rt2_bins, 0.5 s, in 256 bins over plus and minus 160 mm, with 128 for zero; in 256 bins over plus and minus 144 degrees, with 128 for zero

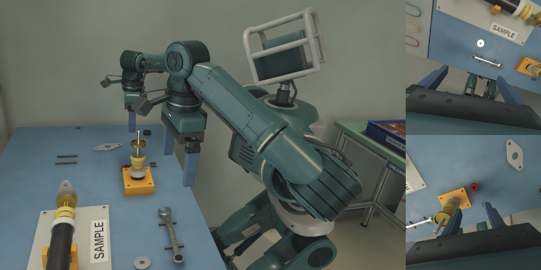R 471 -124 180, 0 0 -100, 5 -100 0, 54. L 359 307 285, 1 -1 -100, 26 -96 1, 110. Base. Camera 421 854 603, -17 -89 -41, -98 14 10

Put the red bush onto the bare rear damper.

0 143 75 62 128 128 128 131 128 128 128 128 128 128 0 128 128 128
